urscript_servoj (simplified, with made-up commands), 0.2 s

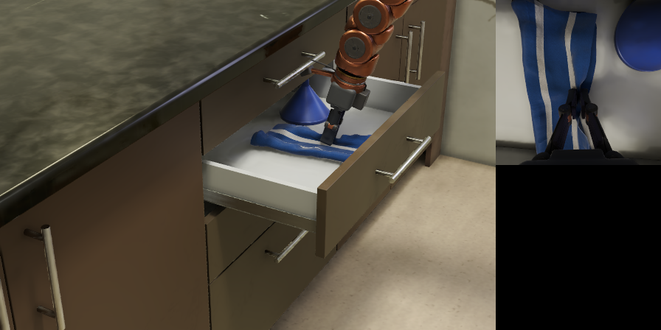R joints -79 25 14 17 -10 6 -4, 348 592 20, 12 25 -96, 90 -44 0, 6. Torso joints 515. Camera -1191 815 779, 88 -3 -47, -4 -100 -2
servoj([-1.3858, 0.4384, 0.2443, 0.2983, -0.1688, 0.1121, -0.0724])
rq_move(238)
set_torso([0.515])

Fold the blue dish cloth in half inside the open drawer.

servoj([-1.3792, 0.4391, 0.2449, 0.2985, -0.1754, 0.1103, -0.0745])
rq_move(172)
